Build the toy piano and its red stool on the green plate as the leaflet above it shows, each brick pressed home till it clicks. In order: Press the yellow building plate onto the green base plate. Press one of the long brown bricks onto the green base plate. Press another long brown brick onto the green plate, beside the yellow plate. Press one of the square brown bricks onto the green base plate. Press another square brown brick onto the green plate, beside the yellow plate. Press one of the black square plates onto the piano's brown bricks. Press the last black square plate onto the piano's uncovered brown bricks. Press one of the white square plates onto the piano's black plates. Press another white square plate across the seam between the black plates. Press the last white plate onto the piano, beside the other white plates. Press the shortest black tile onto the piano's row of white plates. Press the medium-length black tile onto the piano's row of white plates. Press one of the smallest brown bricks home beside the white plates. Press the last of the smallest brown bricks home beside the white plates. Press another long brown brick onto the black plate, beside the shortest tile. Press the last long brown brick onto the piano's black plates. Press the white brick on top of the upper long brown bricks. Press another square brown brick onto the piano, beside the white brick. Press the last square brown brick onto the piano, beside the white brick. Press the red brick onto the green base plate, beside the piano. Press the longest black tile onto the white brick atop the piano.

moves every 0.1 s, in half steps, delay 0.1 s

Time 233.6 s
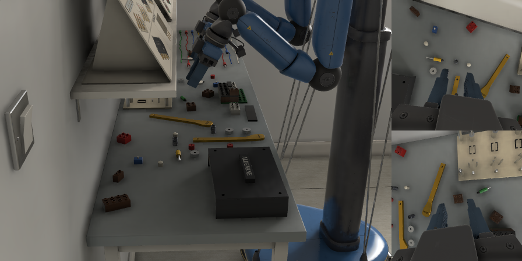C525 R500638686455588482484511598039e593624725 L497631609452588499490496599032e591625613

B505563514
B505562513
B505561513
B505559512
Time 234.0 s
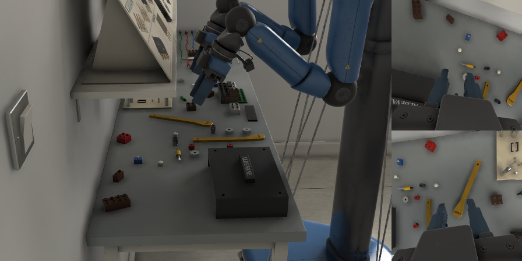C525 R500638654456588481480511597039e592624696 L501631577452588497486496599032e594625585

B505556512
B505553511
B504548510
B503543509
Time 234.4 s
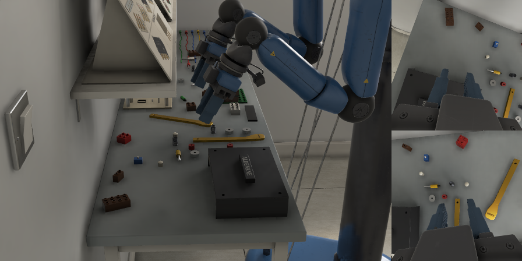C525 R502638626457588479476511597039e591624670 L505631549452588495483496598032e598625559

B503537508
B503531507
B502525505
B502518504
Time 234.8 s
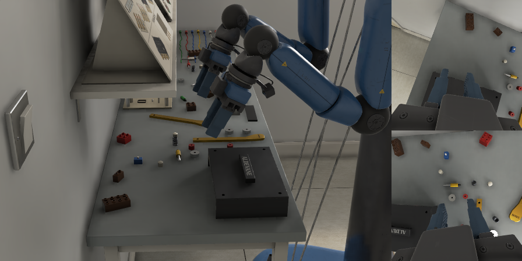C525 R503638607457588478474511596039e592624653 L508631530452588494480496598032e601625542

B501511502
hold
hold
B500500500
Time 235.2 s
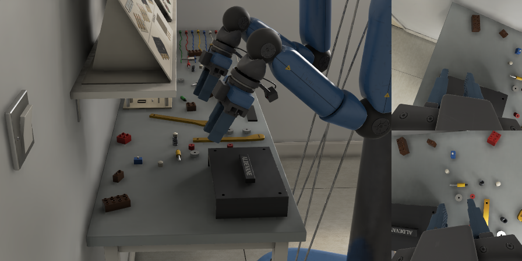C525 R504638603457588478474511596039e592624648 L509631526452588494480496598032e603625536

R500504503 L500504503
R500516497e500516500 L500516497e500516500
R501532496e499534499 L501532496e497534500
R500544500e500544500 L500544500e500544500
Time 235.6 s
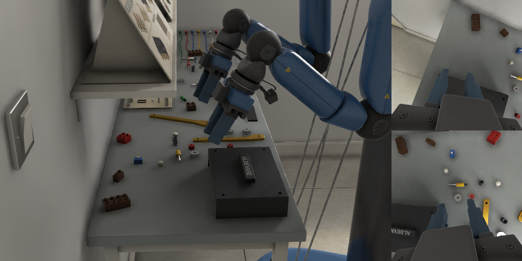C525 R504641603457588478474511596039e592625648 L509634526452588494480496598032e603626536

R499552501e504542501 L499552501e506542500
R500550503e504540501 L499550501e506540500
R501542501e501540501 L500540500e501540501
R501538499e500540500 L501536499e500540500
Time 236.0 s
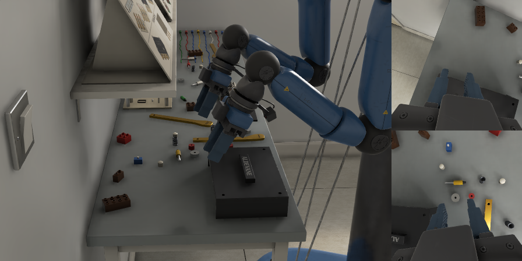C525 R504652603457588478474511596039e593634648 L509645526452588494480496598032e604636536

R500536497e499540499 L501538499e500540500
R500538500e499540499 L500540500e500540500
R500536500e499540499 L499536501e497540500
R500528500e494542497 L499526501e492540500
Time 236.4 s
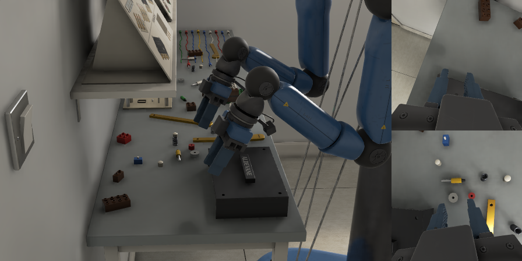C525 R504661603457588478474511596039e593643648 L509654526452588494480496598032e604644536

R500512500e494526497 L500512500e492526500
hold
hold
hold
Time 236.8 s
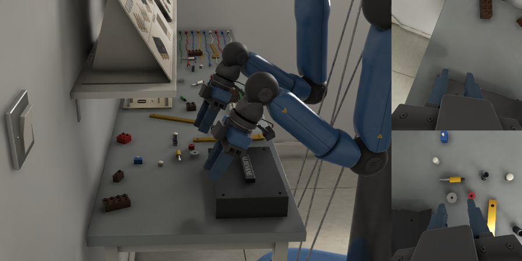C525 R504663603457588478474511596039e592649648 L509656526452588494480496598032e602650536

hold
R487502493500504500500
R470506481503510500500
R445510461504518501500
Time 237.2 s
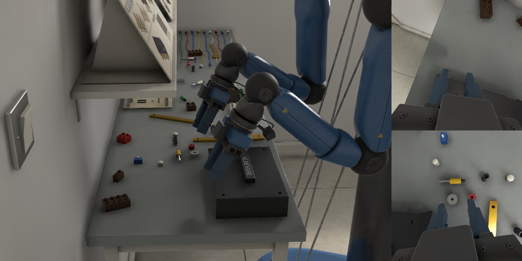C525 R502663602457588479476511596039e591649647 L509656526452588494480496598032e603650536

R424512446504524501500
R410514434504530501500
R404516429506532503500 L500500500
R404516426504532501500
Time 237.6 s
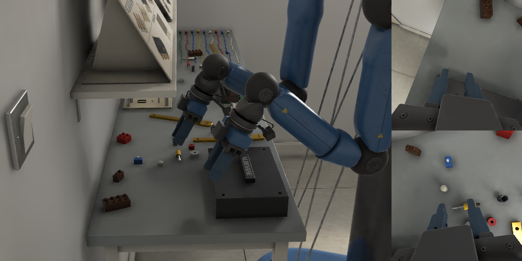C525 R484667590453588491495507600039e574650638 L509656526452588494480496598032e603650536

R404514426501532499500
R404514426501532496500
R406514427500532492500
R417514436497530483500
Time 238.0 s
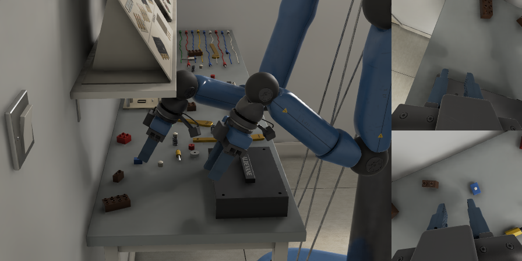C525 R463670573455589505520504598039e553643620 L509656526452588494480496598032e603650536

R431514447495528475500
R455514466489522463500
R479514487486514455500
R494508500488508459500
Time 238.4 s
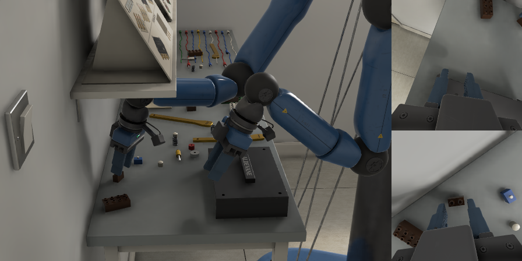C525 R450674563478597507539502592039e531626606 L509656526452588494480496598032e603650536

R501502501490504470500
R503500500493500484500
hold
hold
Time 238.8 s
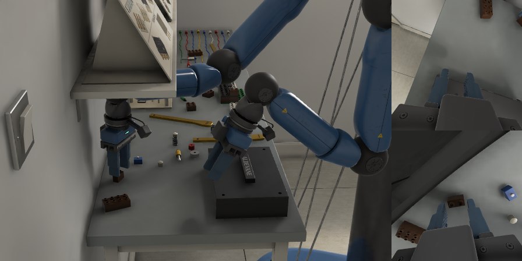C525 R450675564496600502541500591039e520616605 L509656526452588494480496598032e603650536

R496500501503498506500
R493502504506496511500
R494512503
R499520501
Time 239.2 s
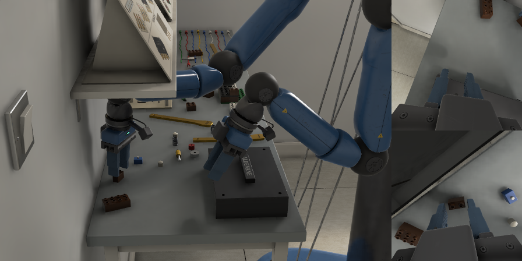C525 R449675564491600504539500592039e521617605 L509656526452588494480496598032e603650536

R499514501
hold
R500500500
R500500500500500500482
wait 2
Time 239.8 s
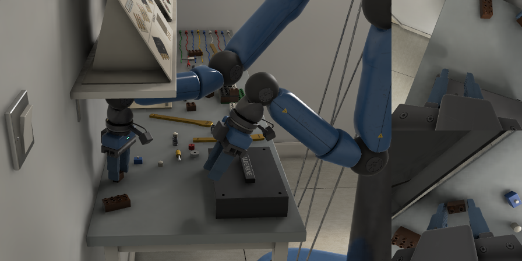C525 R449678564491600504539500592039e521617605 L509656526452588494480496598032e603650536

hold
hold
hold
hold
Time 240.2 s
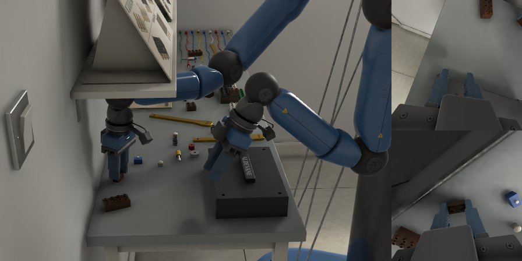C525 R449678564491600504539500592030e521617604 L509656526452588494480496598032e603650536

hold
R500490500500498511500 L483504503499498501500
R501482499500494523500 L462510504499496504500
R508476503501486535500 L439516507500492506500
R514470509502478545500 L422520506499490507500
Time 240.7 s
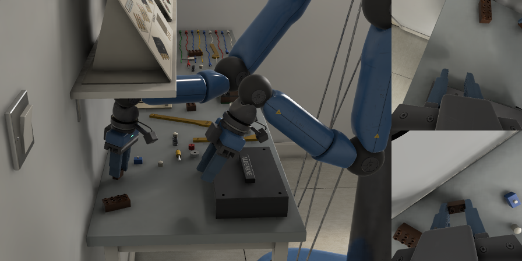C525 R449675564480598503536504593030e526622606 L503658527451587492478496597032e600650536

R530466521505470548500 L408524509497490506500
R551466543511460543500 L398528511499488504500
R572470561517452534500 L390530510501486501500
R587478577522448520500 L384532510503486497500
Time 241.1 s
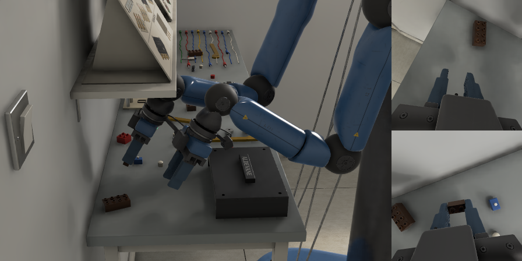C525 R458668571448586498508507599030e546639616 L482664529449585487469496595032e587648536

R593486583524450507500 L385532509504486487500
R590492580524452499500 L400530506510488476500
R583496576523456495500 L418528502513490468500
R581500574521456490500 L446522500516492459500
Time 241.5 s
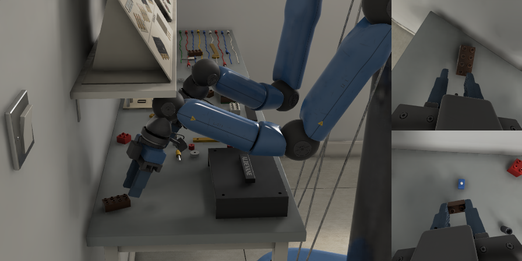C525 R477664588446584492471490595030e567648632 L459672531463592487459496591032e561640537

R583502576520456489500 L476514498519494453500
R584502574518458487500 L493506499517496458500
R586502576517456486500 L500500500513498468500
R574504564513462487500 L500498500509498480500
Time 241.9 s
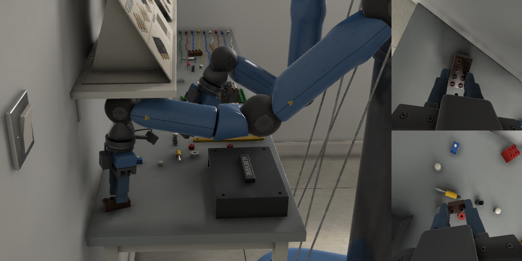C525 R496664604456589488441481578030e582650643 L453675531494600497455500589032e538623535

R551504543510474490500 L500498500
R527502524506486494500
R510502510501494496500
hold
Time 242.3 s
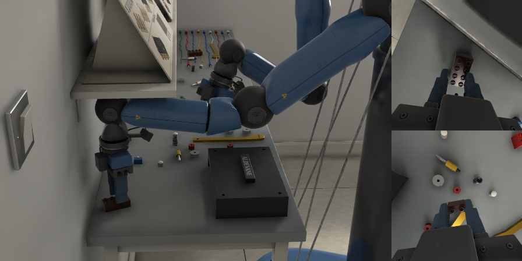C525 R505665612463592486427481566030e592649646 L453675531500600500454500589032e533617534

hold
hold
L494498503499508501500
L489500506497514506500
